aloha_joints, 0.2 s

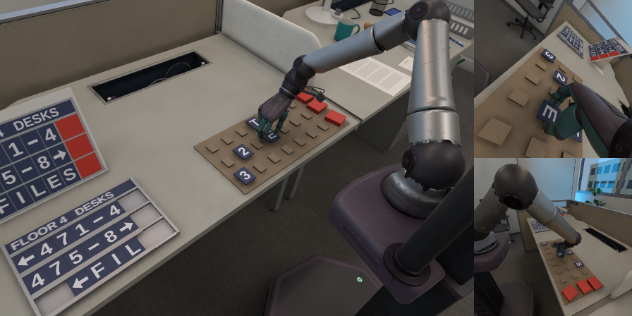R joints 33 60 40 91 2 49 -109, 510 64 25, 0 0 -100, -19 98 0, 38, tips 15 21 124, 23 74 125, 6 74 125, -10 40 63, -21 39 57. Torso joints 629. Base. Camera -141 657 794, 56 -41 -72, -49 -86 10
[0.570, 1.050, 0.693, 1.586, 0.038, 0.847, -1.902, 0.40, 0.015, 0.021, 0.124, 0.023, 0.074, 0.125, 0.006, 0.074, 0.125, -0.010, 0.040, 0.063, -0.021, 0.039, 0.057, 0.629, 0.000, 0.000, 0.000]

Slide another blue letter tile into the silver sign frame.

[0.571, 1.046, 0.694, 1.589, 0.039, 0.848, -1.901, 0.24, 0.016, 0.042, 0.119, 0.022, 0.063, 0.123, 0.006, 0.063, 0.122, -0.010, 0.040, 0.061, -0.021, 0.039, 0.055, 0.629, 0.000, 0.000, 0.000]
